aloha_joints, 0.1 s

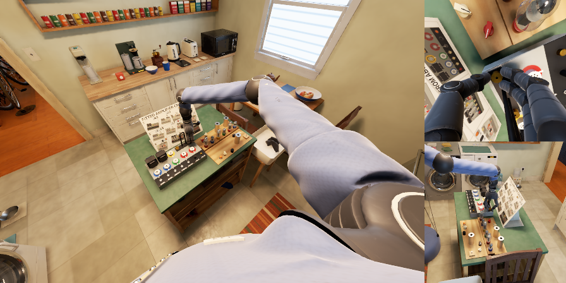R joints 80 19 -102 71 -72 -4 -33, 888 -69 929, 0 -1 -100, -100 8 0, 18, tips 0 -21 177, 15 20 179, -15 19 178. Torso joints 921. Base. Head -17 49. Camera 150 -12 1736, 62 -20 -76, -29 -96 1
[1.402, 0.329, -1.788, 1.231, -1.254, -0.073, -0.577, 0.12, 0.000, -0.021, 0.177, 0.015, 0.020, 0.179, -0.015, 0.019, 0.178, 0.921, 0.000, 0.000, 0.000, -0.294, 0.847]

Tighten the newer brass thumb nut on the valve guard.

[1.452, 0.318, -1.882, 1.249, -1.196, -0.013, -0.994, 0.18, 0.000, -0.026, 0.177, 0.015, 0.026, 0.178, -0.015, 0.023, 0.178, 0.920, 0.000, 0.000, 0.000, -0.294, 0.847]
